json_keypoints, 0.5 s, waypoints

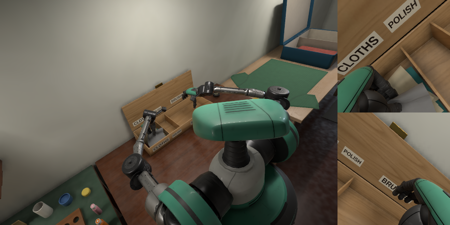R 582 -305 984, 27 0 -96, 96 0 27, 85, tips 15 -4 124, 21 96 125, 4 96 125, -12 97 122, -28 98 106. L 635 -21 870, -20 2 -98, -98 5 20, 0, tips 14 -38 125, 18 -54 126, 3 -52 126, -12 -47 121, -27 -88 110. Base. Camera -99 291 1692, 65 -40 -65, -63 -76 -15
{"right": {"points": [549.6, -305.5, 1099.2, 531.2, -305.0, 969.6, 632.3, -304.9, 997.7], "thumb": [14.7, -3.5, 124.2], "index": [21.2, 96.5, 125.5], "middle": [4.0, 96.4, 125.4], "ring": [-12.4, 96.8, 122.1], "little": [-27.6, 98.0, 105.7]}, "left": {"points": [659.3, -22.8, 987.9, 625.2, -20.4, 872.5, 644.8, -21.4, 868.4], "thumb": [13.8, -38.0, 125.1], "index": [18.2, -53.9, 126.5], "middle": [3.3, -52.1, 125.9], "ring": [-12.4, -46.9, 121.4], "little": [-27.4, -88.2, 109.5]}, "base": [0.0, 0.0, 0.000]}

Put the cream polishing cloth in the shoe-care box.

{"right": {"points": [549.5, -305.4, 1099.3, 531.2, -304.9, 969.7, 632.1, -304.8, 997.8], "thumb": [14.7, -3.5, 124.3], "index": [21.1, 95.6, 125.5], "middle": [4.0, 96.6, 125.3], "ring": [-12.5, 97.0, 122.0], "little": [-27.5, 98.2, 105.8]}, "left": {"points": [676.9, -23.6, 977.8, 641.1, -21.4, 862.8, 660.6, -22.6, 858.5], "thumb": [17.9, -63.2, 114.5], "index": [19.3, -37.5, 120.3], "middle": [4.0, -45.9, 122.5], "ring": [-12.3, -46.6, 122.1], "little": [-27.1, -89.5, 109.5]}, "base": [-0.1, -0.1, 0.000]}
